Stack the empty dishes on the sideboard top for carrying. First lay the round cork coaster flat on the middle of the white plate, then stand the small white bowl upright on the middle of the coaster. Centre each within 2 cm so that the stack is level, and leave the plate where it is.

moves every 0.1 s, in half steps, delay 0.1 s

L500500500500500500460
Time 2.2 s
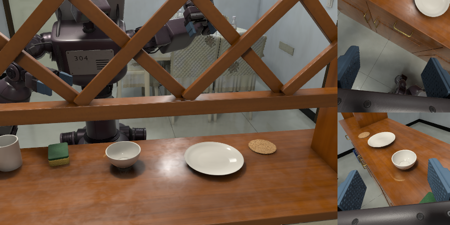C526 R412596502591516461461497408094e330661542 L538566577533577445413503451094e551574672

L511506491497500505460
L529518478491500513460
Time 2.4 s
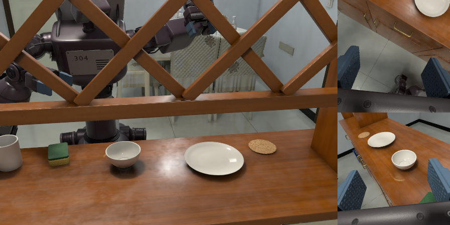C526 R412596502591516461461497408094e330661542 L539567576532577444413501451094e551575672

L550530464485500523500
L565538452477498531460
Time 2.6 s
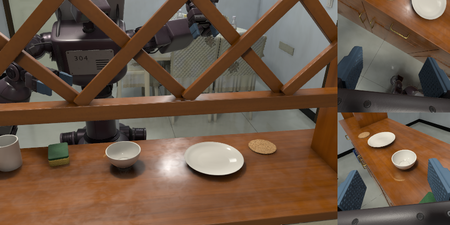C526 R412596502591516461461497408094e330661542 L544570572526576440413491451072e551578672

L574546443472494534460
L577552434469490537460
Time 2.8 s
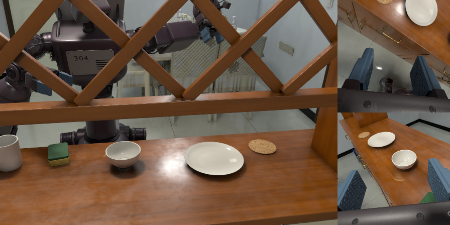C526 R412596502591516461461497408094e330661542 L552574566517573433417475451043e551584672

L579556428466486537460
L577556427466482537472e510544481
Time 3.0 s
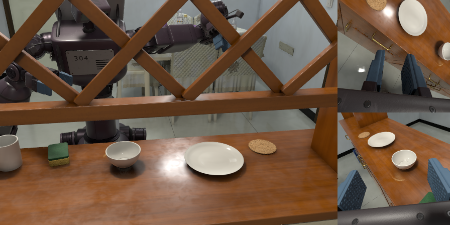C526 R412596502591516461461497408094e330661542 L560580558510566425424457451014e552590670

L576558425467476536500
L572562423469470532500
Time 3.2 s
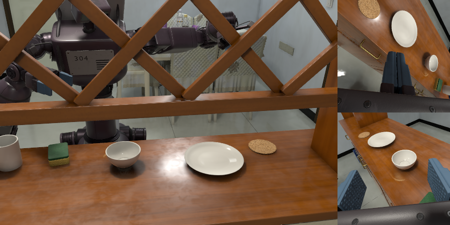C526 R412596502591516461461497408094e330661542 L569587550508558419435441452000e554593667

L568566423473464530500
L565568423476460529500
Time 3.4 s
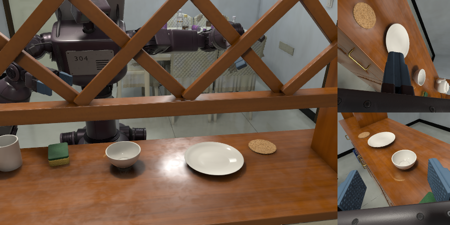C526 R412596502591516461461497408094e330661542 L576594542513550415449429451000e556597663

L559570422483458529500
L552574422491456528500
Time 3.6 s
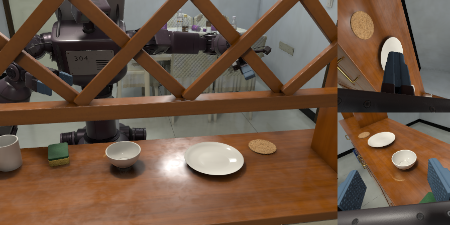C526 R412595502591516461461497408094e330661542 L583602533520547414465421449000e559599656

L546576423498454528500
L540578426503456531500e529524409
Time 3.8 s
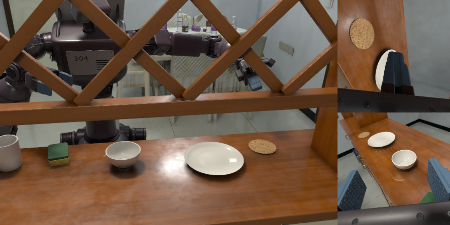C526 R412596502591516461461497408094e330661542 L588610525529549418483418446000e562601648

L530582426510458533500e527518405
L521584428516460534500
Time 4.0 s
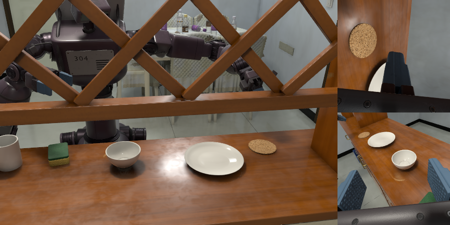C526 R412596502591516461461497408094e330661542 L591620516534555424502419442000e565603637

L514578435518466534500
L509570446518472531500
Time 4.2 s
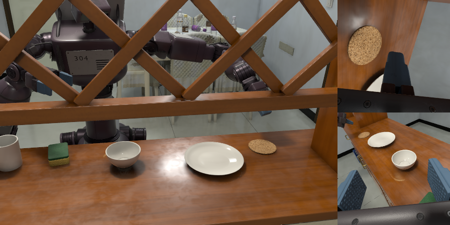C526 R412596502591516461461497408094e330661542 L593628509536565433520424438000e568602627

L504556457515480524500
L500540467512486518500
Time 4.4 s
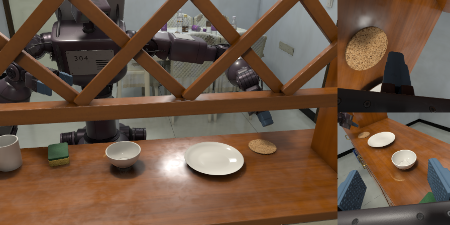C526 R413596502591516461461497408094e330661542 L594635504534572439532431436000e569602618

L499524480508492510500
hold
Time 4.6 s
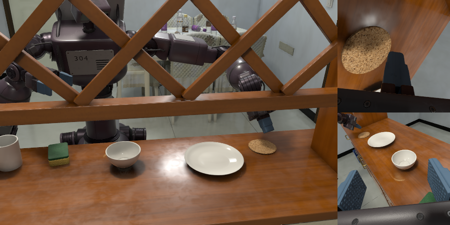C526 R412596502591516461461497408094e330661542 L593638501533575443537434435000e569603614

hold
hold
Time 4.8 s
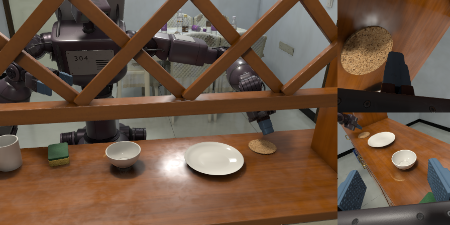C526 R412595502591516461461497408094e330661542 L593638501533575443538434435000e569603614

L501500496
L507504476
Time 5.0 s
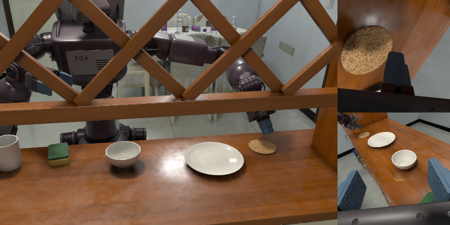C526 R412596502591516461461497408094e330661542 L593638501533575443537434434000e569603614

L512510453
L516526436
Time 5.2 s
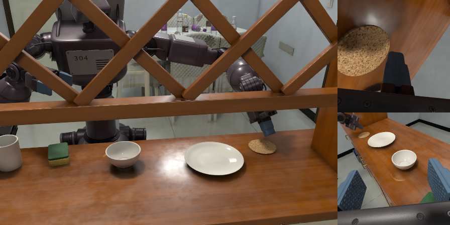C526 R412596502591516461461497408094e330661542 L595639496533575443537434435000e568605609

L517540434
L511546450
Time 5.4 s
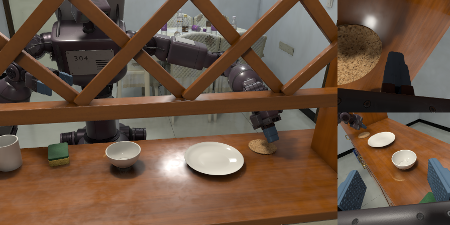C526 R413596502591516461461497408094e330661542 L597643489533576443538435434000e567609601

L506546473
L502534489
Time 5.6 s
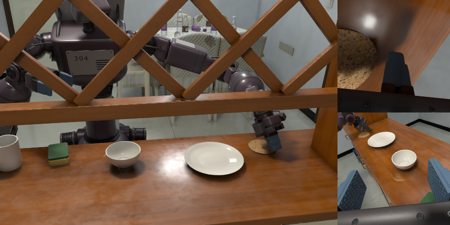C526 R412596502591516461461497408094e330661542 L597649485533576443538435434000e565613597

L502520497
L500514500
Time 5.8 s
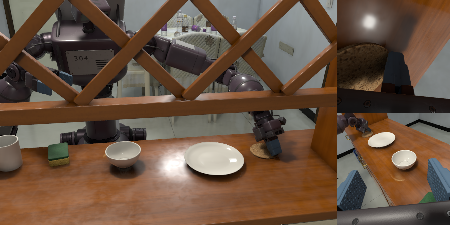C526 R412595502591516461461497408094e330661542 L597649485533575443537434435000e565614596

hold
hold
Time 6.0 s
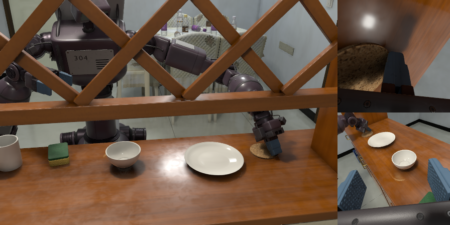C526 R412596502591516461461497408094e330661543 L597649485533575442537434435000e565614597

hold
L499494497
L499476490
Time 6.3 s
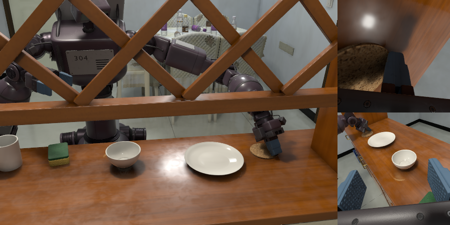C526 R412596502591516461461497408094e330662543 L597649485533575442537434435000e565614596

L499472476502502501500
L499486466
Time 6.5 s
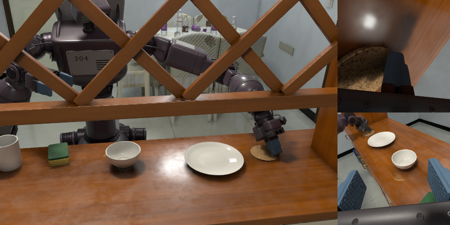C526 R413596502591516461461497408094e330661542 L597647483533575443537434435000e565612594

L500516471502500501500
L501532484
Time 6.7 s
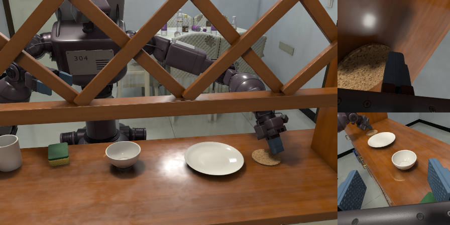C526 R412595502591516461461497408094e330661542 L597646479532576443537435434000e564614590

L498526496
L500514500
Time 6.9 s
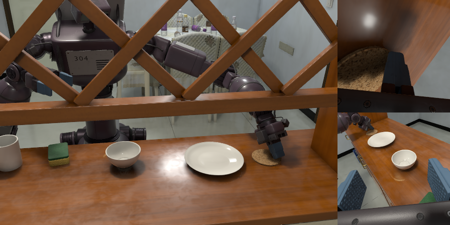C526 R413596502591516461461497408094e330661542 L597649478532576443538435434000e563615589

hold
L500516500
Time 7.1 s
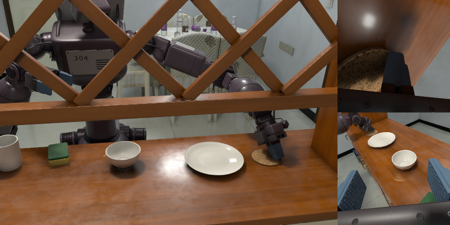C526 R412595502591516461461497408094e330661543 L597649478532576443537434434000e563615589

hold
hold
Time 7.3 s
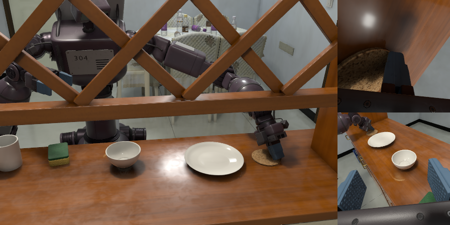C526 R412596502591516461461497408094e330661543 L597649478532575443537434434000e563615589

L499492494
L498474484
L498470463
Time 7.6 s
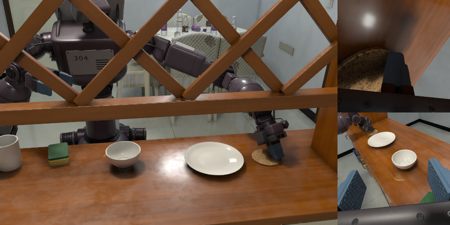C526 R413596502591516461461497408094e330662542 L597649477532576444538435434000e563615587

L496484452
L496516459501498498500
